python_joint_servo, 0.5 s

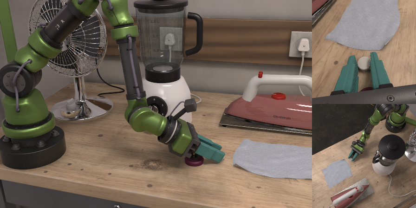R joints 17 42 -15 129 139 62 -1, 444 -196 20, 84 -18 -52, -21 -98 0, 25. Camera 83 -937 496, 25 89 -38, 96 -28 -3
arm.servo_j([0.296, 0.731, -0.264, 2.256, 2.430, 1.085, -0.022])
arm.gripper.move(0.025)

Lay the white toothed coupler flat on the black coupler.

arm.servo_j([0.316, 0.652, -0.267, 2.247, 2.357, 0.933, 0.074])
arm.gripper.move(0.000)
